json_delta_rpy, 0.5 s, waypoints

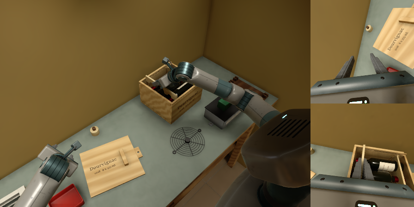R 768 -299 177, 71 5 -71, 7 -100 0, 8. L 703 268 184, 68 -18 -71, -71 -37 -60, 63. Base. Camera 84 285 989, 52 -44 -73, -66 -75 -2

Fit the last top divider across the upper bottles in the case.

{"right": {"position": {"x": 0.3, "y": 0.3, "z": -14.6}, "grip": 0.00}, "left": {"position": {"x": 0.1, "y": -0.1, "z": -0.1}}, "base": {"forward": 0.0, "left": 0.1, "turn_left": 0.0}}
